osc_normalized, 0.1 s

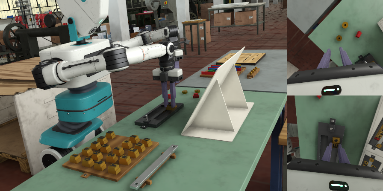R 440 90 29, 0 0 -100, 99 -13 0, 24. L 381 354 73, 0 1 -100, 76 -66 -1, 38. Camera 908 -1158 496, -41 86 -30, 91 40 -10

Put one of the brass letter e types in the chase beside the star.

[0.000, 0.001, -0.003, 0.000, 0.000, 0.000, 0.76, 0.000, 0.000, 0.000, 0.000, 0.000, 0.000, 0.41]
